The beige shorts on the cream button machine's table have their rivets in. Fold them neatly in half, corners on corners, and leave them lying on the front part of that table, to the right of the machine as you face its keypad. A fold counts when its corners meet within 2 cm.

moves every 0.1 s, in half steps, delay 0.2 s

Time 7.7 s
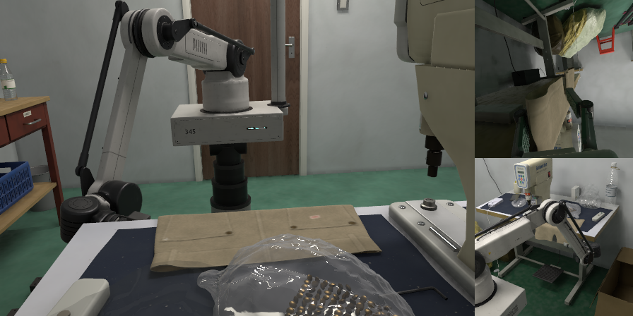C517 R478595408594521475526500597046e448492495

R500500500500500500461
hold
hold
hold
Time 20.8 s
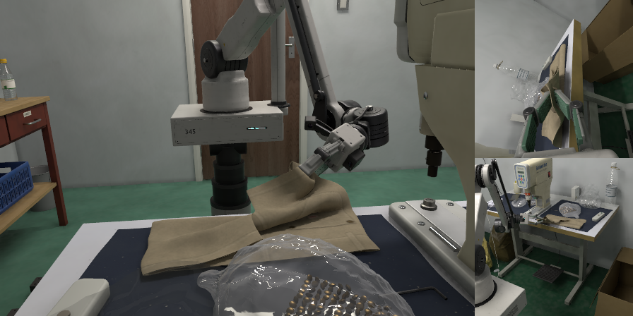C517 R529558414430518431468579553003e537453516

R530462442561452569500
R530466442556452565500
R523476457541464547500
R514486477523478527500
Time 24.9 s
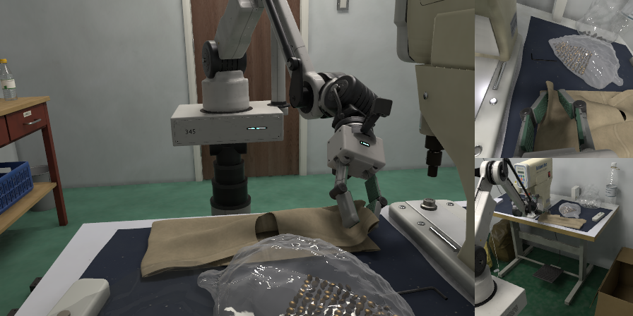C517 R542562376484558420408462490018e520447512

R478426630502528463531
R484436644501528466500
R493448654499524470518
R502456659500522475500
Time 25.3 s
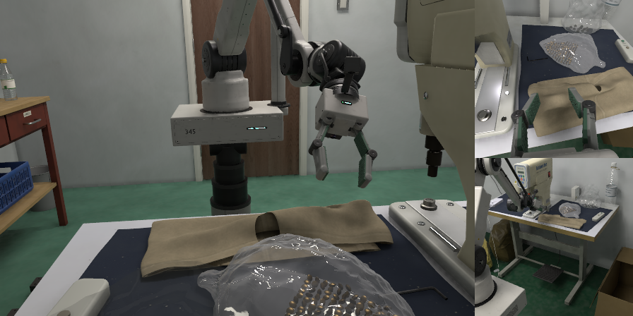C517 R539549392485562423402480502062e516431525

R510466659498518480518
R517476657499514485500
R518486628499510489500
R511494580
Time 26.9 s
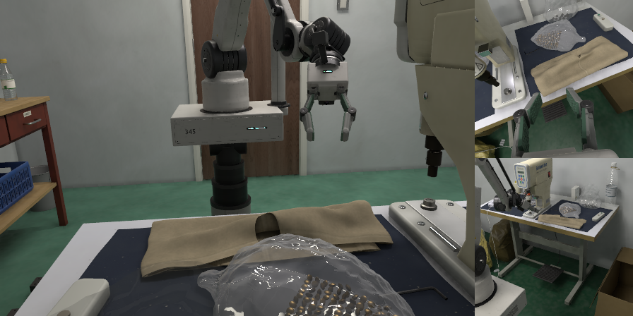C517 R539541415485565425402500520039e513419541

R486566358498498499489
R492582377
R495594401498500499500
R501596435
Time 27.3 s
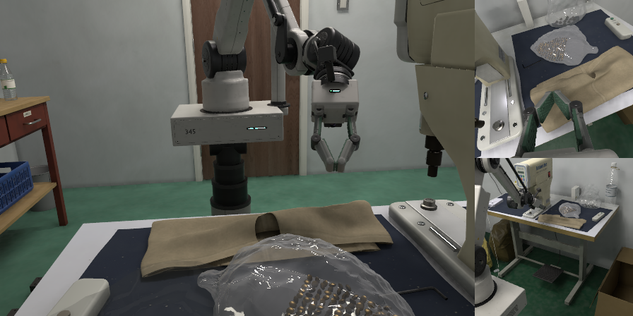C517 R537548389485565425402500519000e515431524

R502586463
R501558484
R498532493
R493512496
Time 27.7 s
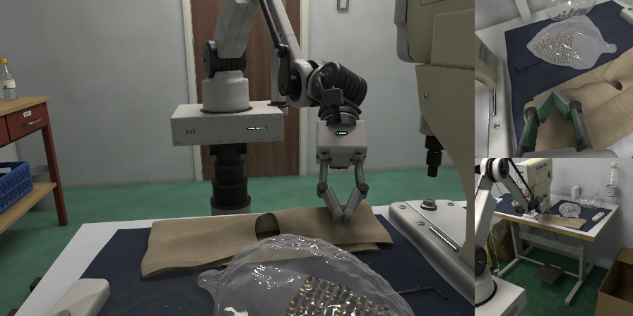C517 R536563376485564425402500519000e517446512

R486502491
R480500489
R477500488
R478502489
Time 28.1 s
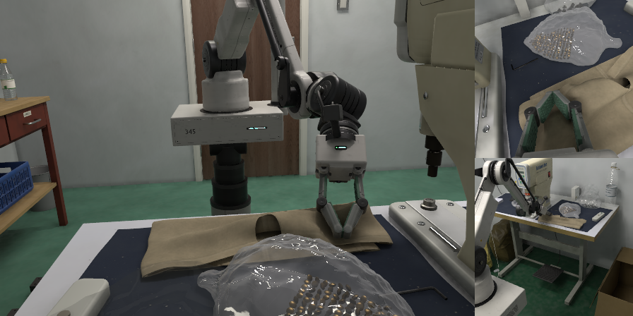C517 R536567375486564425402500519000e517448509

R480502489
R486500491
R491500495
hold
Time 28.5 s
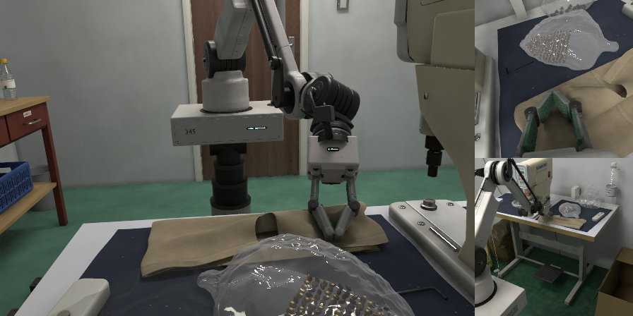C517 R532567373486564425402500519000e515449509

hold
hold
R498474506
R497446514500500500514
R499420535500500500507
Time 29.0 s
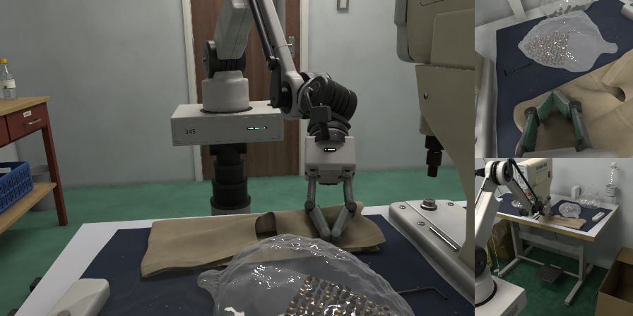C517 R531567373486564425402500519000e514449508

R503410556500500500515
R508414578
R512422597499500502521
R514438610
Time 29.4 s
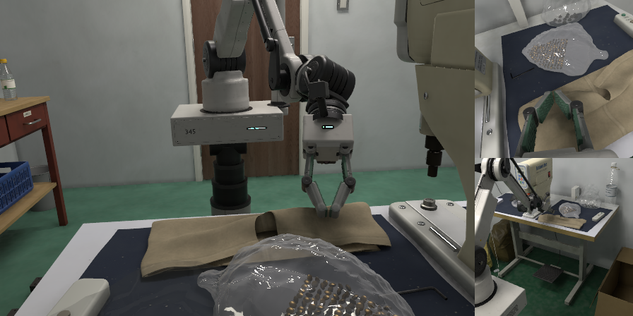C517 R531557377486564425402500519006e513441515

R517448620500500500519
R516460623
R518468628500500500522
R520476629
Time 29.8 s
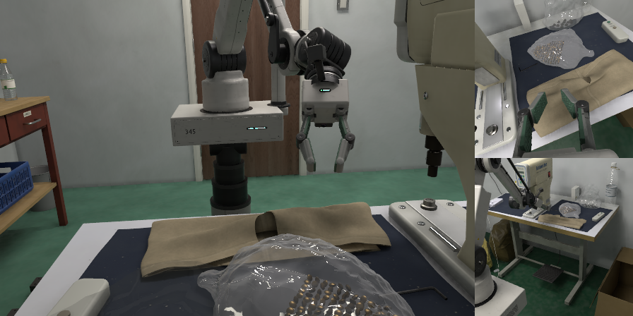C517 R533545394485564425402500519033e512427528

R522482632500500500522
R522488632
R522492625
R514496591
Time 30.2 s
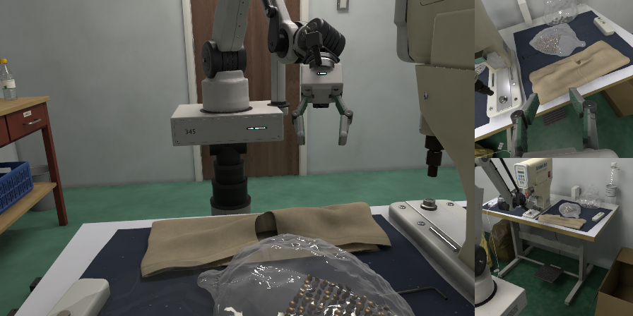C517 R536541415486564424402500519061e512418542

hold
R503502516
R501502503
hold
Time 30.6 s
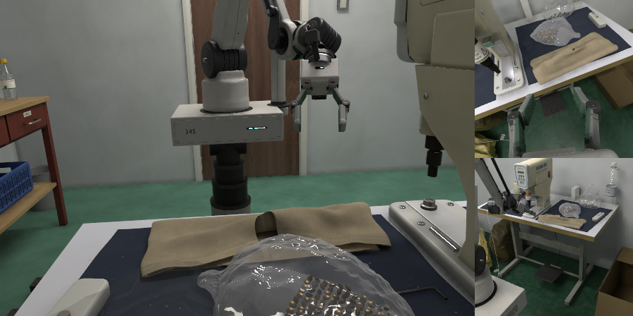C517 R539539431486564424402500519070e512413551

hold
hold
hold
hold
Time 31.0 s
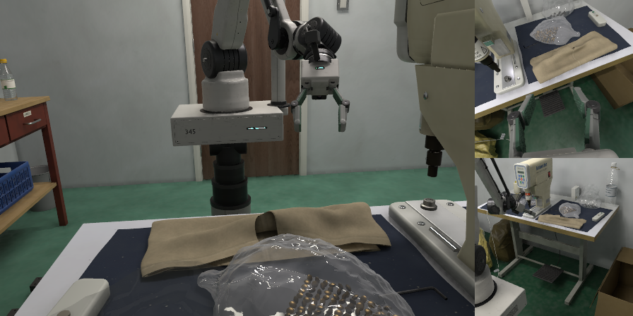C517 R539540432486564425402500519070e512413551

hold
hold
hold
hold
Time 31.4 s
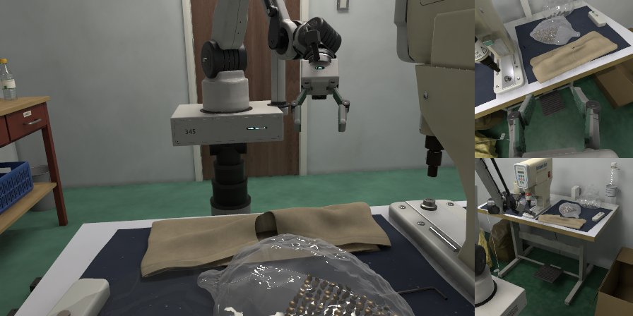C517 R539540432486564425402500519070e512413551

done
